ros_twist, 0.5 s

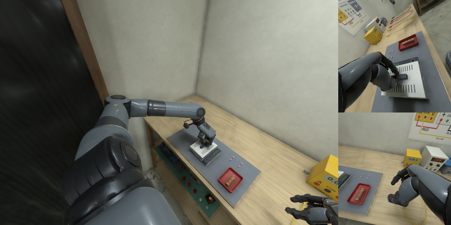R 481 -68 190, 0 47 -88, 98 -16 -9, 16, tips 17 24 123, 25 69 125, 6 44 75, -13 40 67. L 531 303 76, -2 -1 -100, -44 90 0, 1, tips 16 -34 123, 24 -58 125, 6 -45 64, -14 -43 56. Base. Camera 102 69 655, 47 62 -62, 80 -60 0

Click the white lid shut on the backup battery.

right_twist: {linear: {x: 0.000, y: 0.000, z: 0.000}, angular: {x: 0.00, y: 0.00, z: 0.00}}
right_gripper: {position: 0.016}
right_thumb: {thumb_x: 0.000, thumb_y: 0.000, thumb_z: 0.000}
right_index: {index_x: 0.000, index_y: 0.000, index_z: 0.000}
right_middle: {middle_x: 0.000, middle_y: 0.000, middle_z: 0.000}
right_ring: {ring_x: 0.000, ring_y: 0.000, ring_z: 0.000}
left_twist: {linear: {x: -0.001, y: 0.000, z: -0.026}, angular: {x: 0.00, y: 0.00, z: 0.00}}
left_gripper: {position: 0.000}
left_thumb: {thumb_x: 0.000, thumb_y: 0.000, thumb_z: 0.000}
left_index: {index_x: 0.000, index_y: 0.000, index_z: 0.000}
left_middle: {middle_x: 0.000, middle_y: 0.000, middle_z: 0.000}
left_ring: {ring_x: 0.000, ring_y: 0.000, ring_z: 0.000}
cmd_vel: {linear: {x: 0.000, y: 0.000}, angular: {z: 0.000}}
